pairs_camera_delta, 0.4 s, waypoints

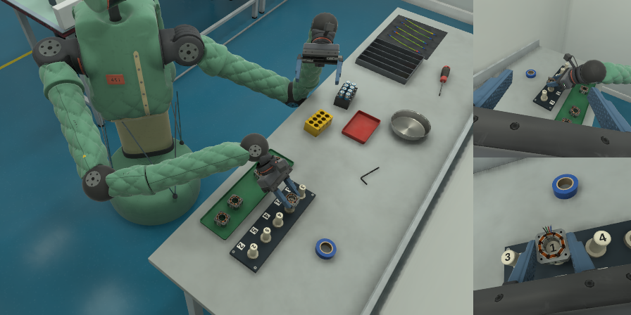R 175 133 1221, 58 79 22, -62 60 -51, 42. L 251 -245 1192, -19 91 -37, -97 -11 23, 110. Camera 1098, 2 -63 -77

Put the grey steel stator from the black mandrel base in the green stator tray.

R: position x=-35 y=-43 z=-19 rotation rx=+0.0 ry=+0.0 rz=-0.1 grip=-10 | L: position x=+0 y=+0 z=+0 rotation rx=-0.1 ry=+0.1 rz=+0.0
